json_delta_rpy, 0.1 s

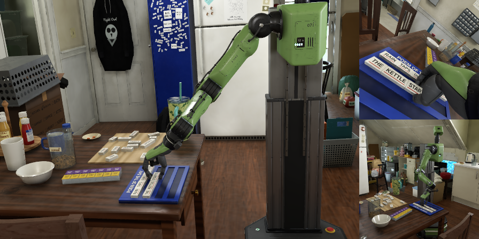R 384 -598 31, -3 -6 -100, -4 -100 6, 22, tips 15 28 124, 24 65 125, 6 65 125, -10 43 56. Base. Camera 1725 -290 653, -95 -14 -28, -12 99 -7

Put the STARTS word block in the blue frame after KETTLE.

{"arm": {"grip": 0.26, "thumb": {"thumb_x": 0.0, "thumb_y": -1.3, "thumb_z": -0.2}, "index": {"index_x": 0.0, "index_y": 1.3, "index_z": -0.1}, "middle": {"middle_x": 0.1, "middle_y": 1.4, "middle_z": 0.0}}}
